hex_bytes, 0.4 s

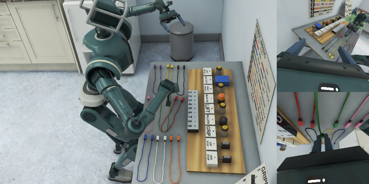R 46 1231 1325, 6 78 63, -99 13 -6, 12. L 123 1068 1753, 43 39 -81, -88 -1 -47, 110. Base. Camera 1293, -7 67 74, 99 11 0

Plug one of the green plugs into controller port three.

74365E5DC7D7B5134FFFF800800800800800800000800800800
